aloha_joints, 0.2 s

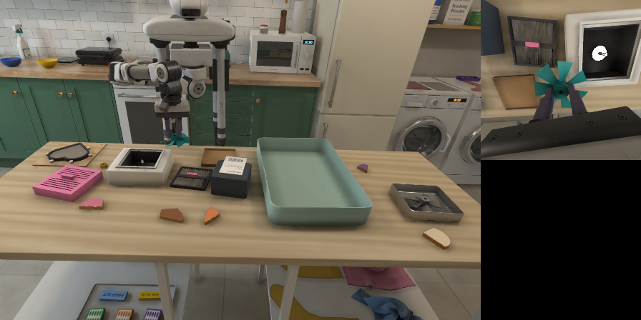R joints 62 106 -77 101 -72 100 -138, 714 -77 137, -1 0 -100, 0 -100 0, 28. Torso joints 554. Base. Camera 1665 -6 567, -85 16 -50, 16 99 3
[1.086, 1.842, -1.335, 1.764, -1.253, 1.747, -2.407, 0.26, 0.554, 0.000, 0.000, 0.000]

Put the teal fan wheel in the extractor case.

[1.138, 1.834, -1.353, 1.669, -1.286, 1.759, -2.559, 0.00, 0.554, 0.000, 0.000, 0.000]
